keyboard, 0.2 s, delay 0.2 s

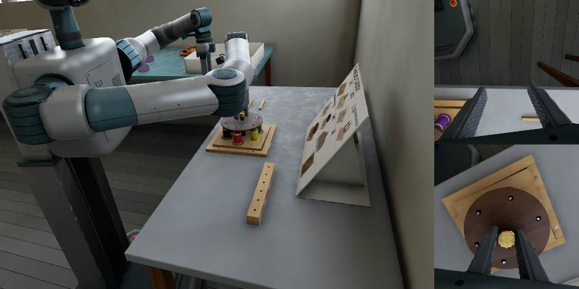R 43 476 1031, 0 100 0, 79 0 61, 30. L -81 421 1308, 0 100 0, 16 0 99, 70. Base. Camera 583, -5 50 86, 100 10 0

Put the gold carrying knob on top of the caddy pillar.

R> e24 x5
